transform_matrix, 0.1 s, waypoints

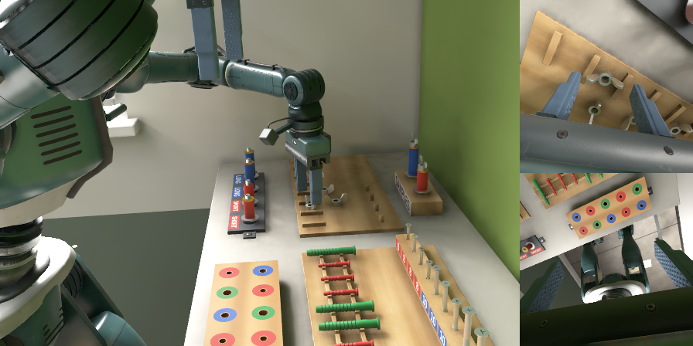R 349 -50 1229, 0 0 -100, 0 -100 0, 110. L 397 337 897, 0 0 -100, -48 88 0, 60. Base. Camera 512 -681 1333, -19 92 -36, 98 18 -7
right matrix: 1.000 -0.001 0.000 0.349 -0.001 -1.000 0.001 -0.050 0.000 -0.001 -1.000 1.229; gripper: 0.110
left matrix: -0.877 -0.481 0.002 0.397 -0.481 0.877 0.004 0.337 -0.004 0.002 -1.000 0.897; gripper: 0.060
base: 0.000 0.000 0.000

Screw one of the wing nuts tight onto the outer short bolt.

left matrix: -0.880 -0.476 0.003 0.398 -0.476 0.880 0.003 0.335 -0.004 0.001 -1.000 0.882
